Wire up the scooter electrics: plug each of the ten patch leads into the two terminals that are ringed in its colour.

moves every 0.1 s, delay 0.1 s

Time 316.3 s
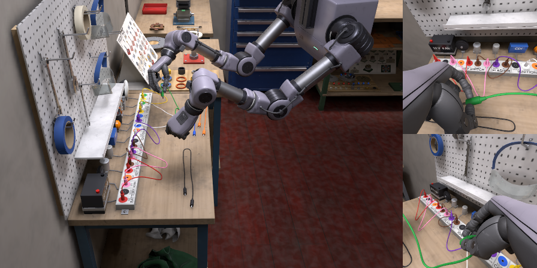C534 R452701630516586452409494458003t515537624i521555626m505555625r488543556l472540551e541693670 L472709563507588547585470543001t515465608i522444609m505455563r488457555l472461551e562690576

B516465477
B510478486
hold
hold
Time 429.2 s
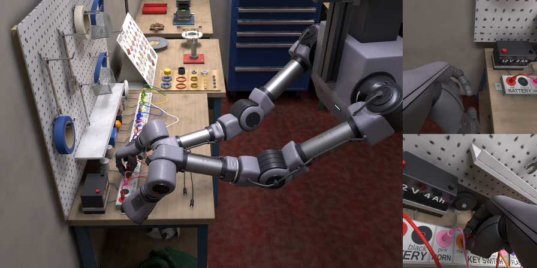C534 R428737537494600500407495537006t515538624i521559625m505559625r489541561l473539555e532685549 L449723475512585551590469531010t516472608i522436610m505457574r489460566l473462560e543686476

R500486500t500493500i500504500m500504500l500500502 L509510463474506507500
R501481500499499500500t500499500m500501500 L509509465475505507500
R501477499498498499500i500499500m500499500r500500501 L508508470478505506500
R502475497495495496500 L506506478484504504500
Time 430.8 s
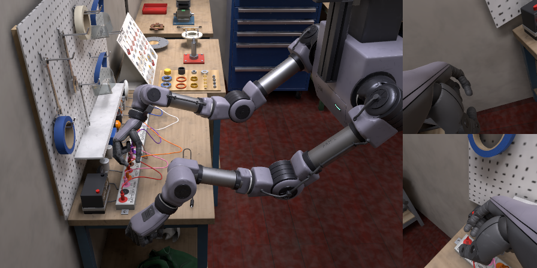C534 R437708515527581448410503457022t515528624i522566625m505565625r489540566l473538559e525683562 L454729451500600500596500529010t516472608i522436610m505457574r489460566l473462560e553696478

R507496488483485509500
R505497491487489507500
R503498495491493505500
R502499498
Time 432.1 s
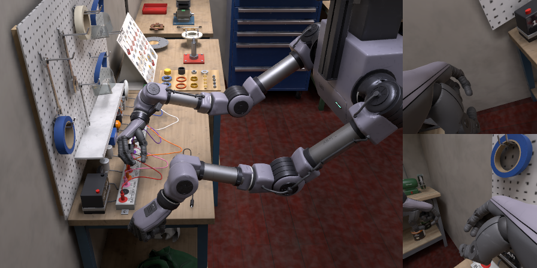C534 R443705516529571436422479441022t515528624i522566625m505565625r489540566l473538559e527683573 L455728457500600500596500528010t516472608i522436610m505457574r489460566l473462560e555696484

B466449494
B464446494
B462444494
B462444494
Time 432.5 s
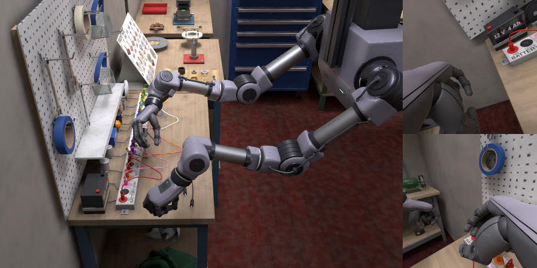C534 R454705545528571436421479443022t515528624i522566625m505565625r489540566l473538559e540683603 L466729485501600500596499526010t516472608i522436610m505457574r489460566l473462560e567696513

R500500500 L500500500 B464447494
B467450494
B472458495
B477466496
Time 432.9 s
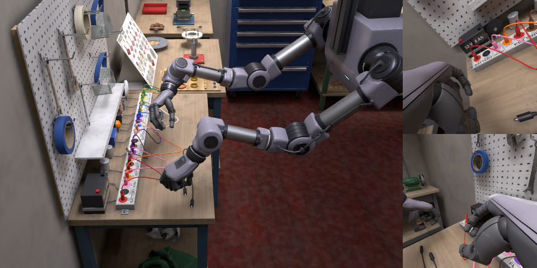C534 R464706569527571435420480444022t515528624i522566625m505565625r489540566l473538559e549683622 L475729509501600500597499525010t516472608i522436610m505457574r489460566l473462560e575696532

B483475497
B490486498
hold
hold
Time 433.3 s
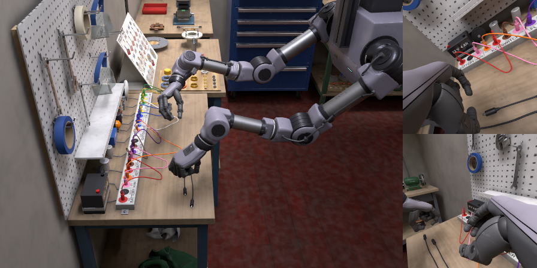C534 R470706583527571435419479445022t515528624i522566625m505565625r489540566l473538559e555683635 L480729523501600500597499524010t516472608i522436610m505457574r489460566l473462560e580696545

hold
hold
hold
hold
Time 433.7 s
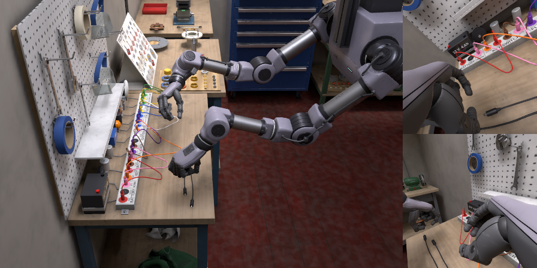C534 R469705582527571435419479445022t515528624i522566625m505565625r489540566l473538559e555683634 L480729522500600500597500524010t516472608i522436610m505457574r489460566l473462560e580696544

hold
L500515499500498500500
L499530499500497500500
L500542499500496500500
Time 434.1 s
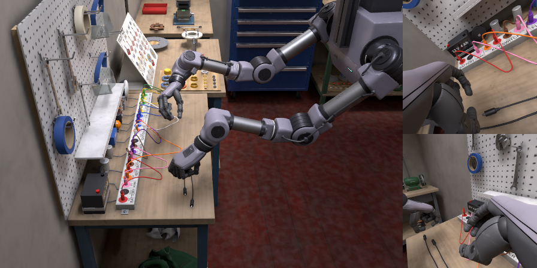C534 R469705582527571435419479445022t515528624i522566625m505565625r489540566l473538559e555683634 L479733522501600500597499526010t516472608i522436610m505457574r489460566l473462560e580696544

L499541499500496501500
L499534499500497501500
L500525499
L500515500
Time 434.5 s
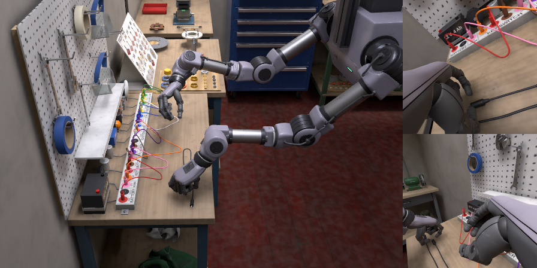C534 R469705582527571435419479445022t515528624i522566625m505565625r489540566l473538559e556683634 L479748521500600500595500530010t516472608i522436610m505457574r489460566l473462560e582698544

L500509500
hold
L500501500
hold
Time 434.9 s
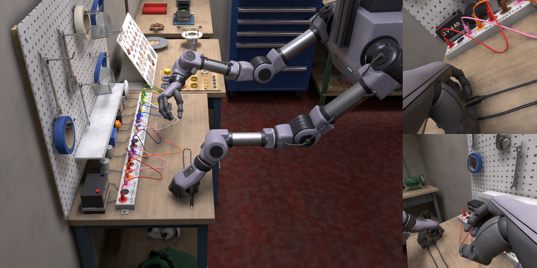C534 R469705582527571435419479445022t515528624i522566625m505565625r489540566l473538559e556683634 L479751521500600500595500530010t516472608i522436610m505457574r489460566l473462560e582698543

hold
L500501500t500497500i500504500
L500501499t500495500i500505500
hold
Li500505500
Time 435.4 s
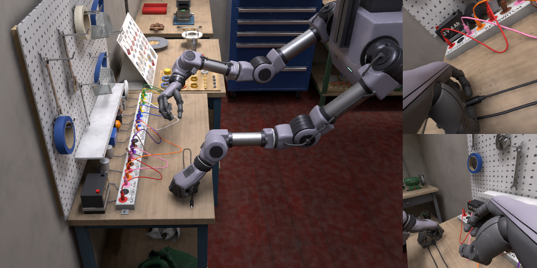C534 R469705582527571435419479445022t515528624i522566625m505565625r489540566l473538559e556683634 L479751521500600500595500530007t516470608i522439610m505457574r489460566l473462560e582698543

Li500505500
Lt500498500i500505500
Lt500501500i500501500
L501500500t500497499i500503498r500500499l500500499
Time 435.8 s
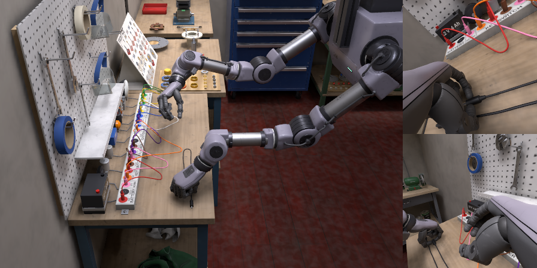C534 R469705582527571435419479445022t515528624i522566625m505565625r489540566l473538559e556683634 L479751521500600500595500530002t516467608i522443610m505457574r489460566l473462560e582698543

L501497500t500494498i499506497m500500497r500500497l500500497
L500493501t500493497i499507496
L499487504502499499500t501493497m500500497r500500497
L498483509505499499500m500500497r500500497l500500498
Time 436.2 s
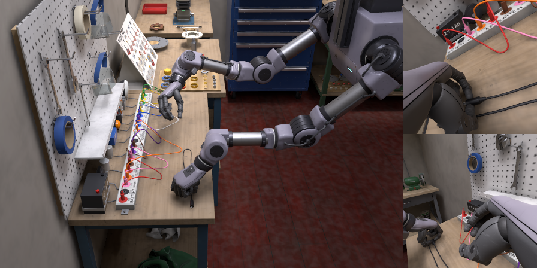C534 R469705582527571435419479445022t515528624i522566625m505565625r489540566l473538559e556683634 L479750521500600500595500530001t515467608i522445609m505457572r489460564l473462557e582698543

L496479521511498497500m500500497l500500498
L495478533517497495500m500500497r500500497l500500498
L492474544524496493500m500500497r500499497l500500498
L492473551528495492500
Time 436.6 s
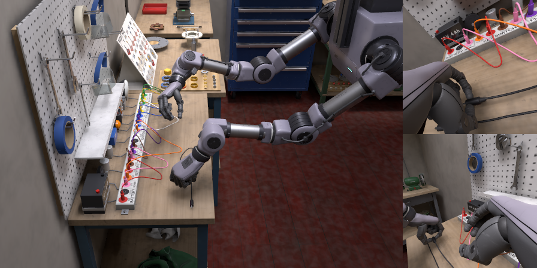C534 R469705582527571435419479445022t515528624i522566625m505565625r489540566l473538559e556683634 L478742530504599514594492532000t515466608i522445609m505457568r489460561l473462555e579695545

L492471556530495491500m500500497r500499498l500499498
L494472557530496490500
L495473554528497490500m500499497r500499498l500499498
L496475551526498491500
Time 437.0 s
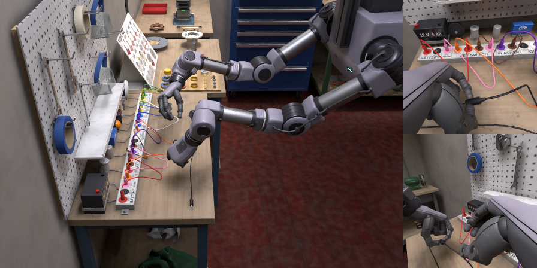C534 R469705582527571435419479445022t515528624i522566625m505565625r489540566l473538559e556683634 L476730553513584552590467530000t515466608i522445609m505457565r488459558l473462553e572687547

L497482538520498493500
L498488525513499495500m500499499r500498499l500499499
L499495511507499497500
hold
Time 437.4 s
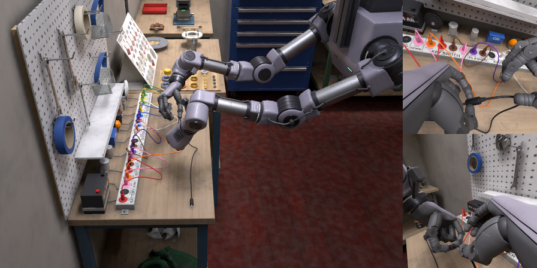C534 R469705582527571435419479445022t515528624i522566625m505565625r489540566l473538559e556683634 L475721571519564574584451521001t515466608i522445609m505455563r488458556l472461551e568681549

L500500500
hold
L500500500
hold
